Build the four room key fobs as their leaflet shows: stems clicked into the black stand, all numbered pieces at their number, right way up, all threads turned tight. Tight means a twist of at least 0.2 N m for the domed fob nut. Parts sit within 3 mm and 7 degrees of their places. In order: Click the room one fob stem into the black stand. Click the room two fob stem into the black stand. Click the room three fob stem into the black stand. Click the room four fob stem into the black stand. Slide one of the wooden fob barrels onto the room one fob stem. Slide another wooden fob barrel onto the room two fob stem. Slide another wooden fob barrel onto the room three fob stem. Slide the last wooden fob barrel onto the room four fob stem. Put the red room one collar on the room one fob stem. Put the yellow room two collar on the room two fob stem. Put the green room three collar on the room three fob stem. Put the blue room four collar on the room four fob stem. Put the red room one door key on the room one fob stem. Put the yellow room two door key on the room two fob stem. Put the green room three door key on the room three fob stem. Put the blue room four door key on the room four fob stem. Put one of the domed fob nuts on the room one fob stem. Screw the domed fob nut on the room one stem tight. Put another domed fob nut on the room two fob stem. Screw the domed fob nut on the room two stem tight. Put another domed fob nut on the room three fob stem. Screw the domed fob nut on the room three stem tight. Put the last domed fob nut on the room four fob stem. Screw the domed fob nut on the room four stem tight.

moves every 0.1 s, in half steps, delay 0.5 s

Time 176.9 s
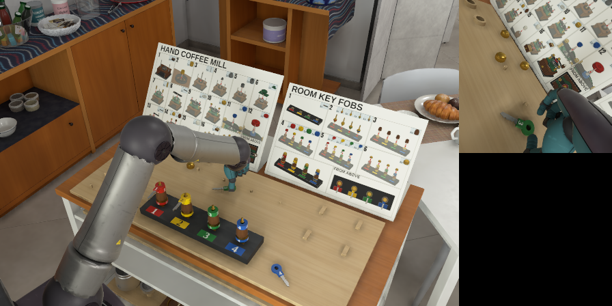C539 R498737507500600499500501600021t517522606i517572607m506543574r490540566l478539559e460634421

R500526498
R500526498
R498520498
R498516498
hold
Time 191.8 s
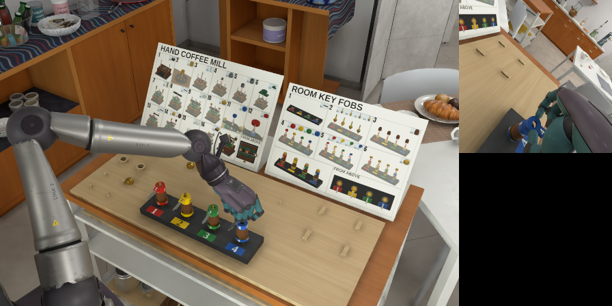C539 R505715449500600500593500462012t518528607i518565608m506545563r490543556l478542551e398635433

R500510496
hold
hold
Rt500503499i501494497
hold
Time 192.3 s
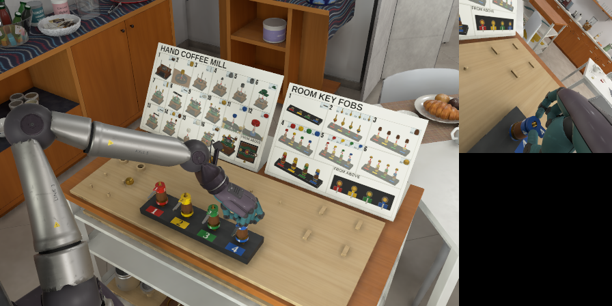C539 R505719448500600499597500475012t518528607i518565608m506545563r490543556l478542551e400632431

hold
Rt499502500i500497499
Rt499500500i500500501
Rt500498500i500502500
Rt500495500i500504500
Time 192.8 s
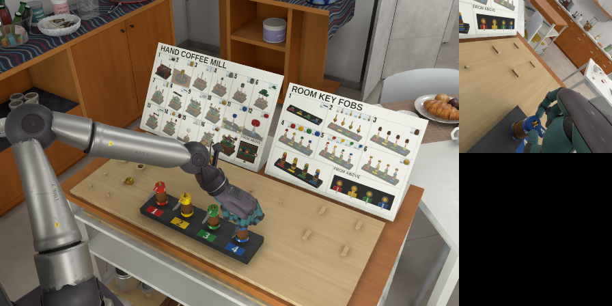C539 R505720448500600499597500476012t518529606i518565608m506545563r490543556l478542551e400632431

Rt499493500i499507499m500499503r500499502l500499501
R500500498t499494500m500499506r500496503l501497503
Rt499497500r500499505l501498505
Ri500501500m500500506r500499504l500499504
Rm500500506r500500507l500500503
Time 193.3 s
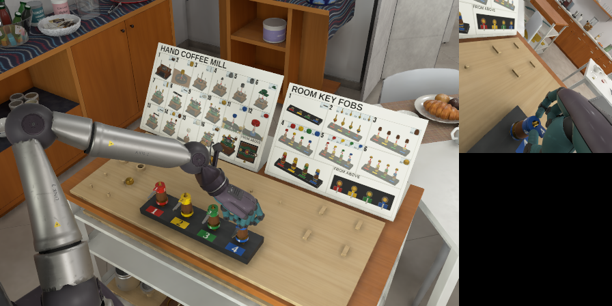C539 R505720448500600499597500476013t517528606i518566609m506545563r490543556l478542551e400632431

Rr500499505l500501503
R500490498r500500504
R500476498m500500501l500500502
R500462498r500500501
R500452496
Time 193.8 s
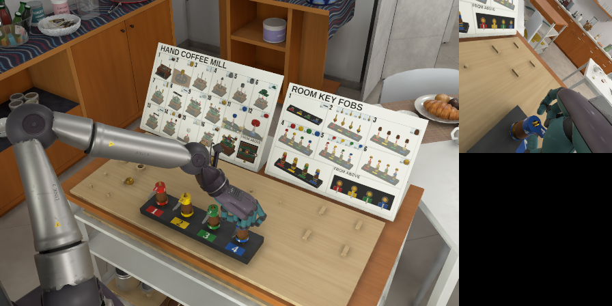C539 R506720448500600499597500475022t516521606i517573608m506544570r490541561l478539555e400633431

R500454496l501500501
R500460496
R500474498
hold
hold
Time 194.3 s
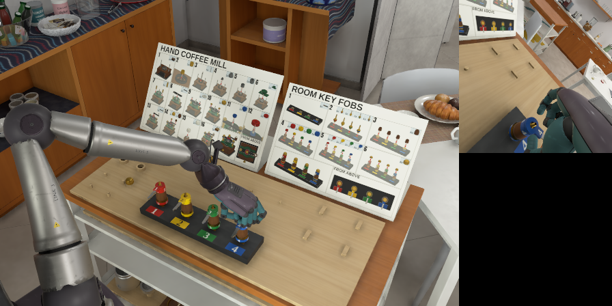C539 R505716448500600499597500475022t516521606i517573608m506544574r490540566l478539559e399631429

hold
hold
Rt500500502i500501502m500500501
Rt501495509i500507510m499501512
Rt503484516i501520516m498510532
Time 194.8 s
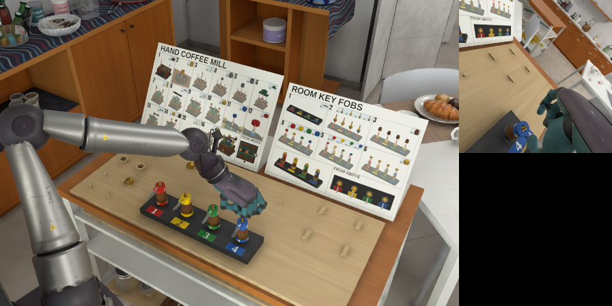C539 R505710448500600499597500475022t516521606i517573608m506544574r490540566l479539559e398630427

Rt500473516i504528514m499538547
Rt498474509i506523506m501559538
Rt498483501i506512500m502546519
Rt498492498m502527502
Rm500511500
Rm500507500
hold
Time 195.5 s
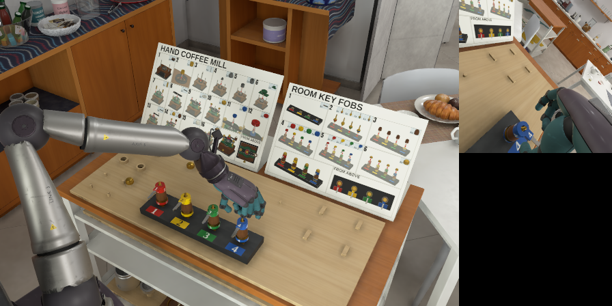C539 R505710448500600499597500475066t518500624i519599625m504564616r490540566l479539559e398630427

hold
R496490506t500513502i500492501m500492500
R489484520502498500500t500517502i500488501m500488500
R476480549502490500500t500516501i500487500m500488500
R463482574500480500500t500511500i500489500m500488500
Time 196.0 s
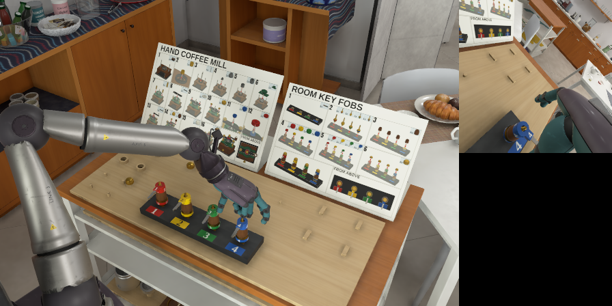C539 R505710448500600499597500475096t515488623i523605624m506606625r490540566l479539559e398630427

R452488596500470500500t500511500i500489500m500488500
R445494606500462502500t500514500i500488500m500488500
R443498612500456502500i500489500m500488500
R443502614502450502500t500499500i500501500m500499500
R441506613502446500500t500504499i500498500m500497499r500500499l500500499
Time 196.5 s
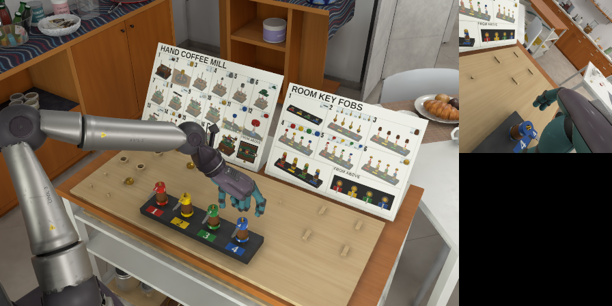C539 R502707455500600500598500480071t515506625i523590625m506592625r490540566l479539559e396630426

R441510613502442500500t500502500i500495500m500495500r499500500l500499500
R441514611502440500500i500495500m500495500
R443516612502440500500i500495500m500496500l500500501
R443516612502438500500t500505499
R443518612502436500500t501512498i500494499m500495499r501500497l500501498
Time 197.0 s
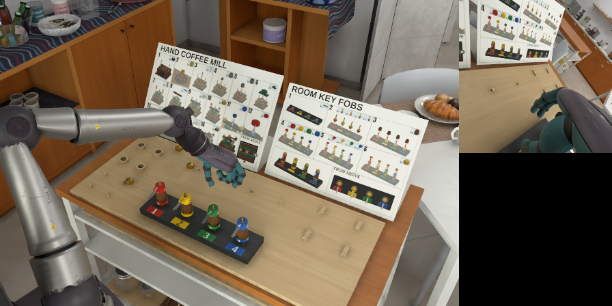C539 R490707480499600499599501513050t515516625i523581626m506581625r490540566l479539559e395629423

R443522612502436500500t500499500i500499500m500499500r501500500l501500500e549504524
R445524612502438500500t500496501i500501500e551510532
R445528612502440502500t499493501l500500501e554518538
R445530610502442502500
R445534608504444502500
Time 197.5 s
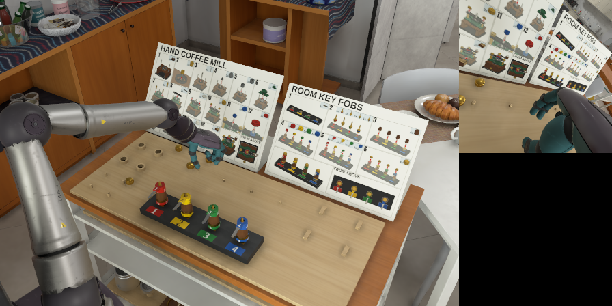C539 R477711505500600499583501556034t515524624i523573625m506574625r490540566l478539559e402627424

R445536608504446500500
R445540608504452500500
R447542606502456500500
R450546600502464502500
R456548590502472502500
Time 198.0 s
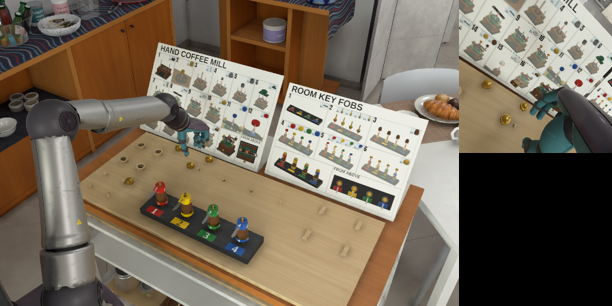C539 R465717529500600499550501586039t515520625i523574625m506574625r490540566l478539559e413631433

R469546563
R483540533502492500500
R496526510
hold
hold
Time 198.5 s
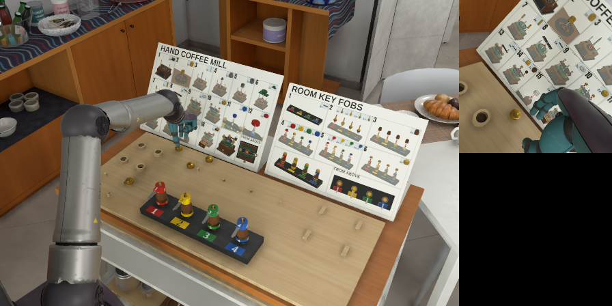C539 R454726552500600500521500598039t515520625i523574625m506574625r490540566l478539559e422644446

hold
hold
R500508498
R500518500
R500526500
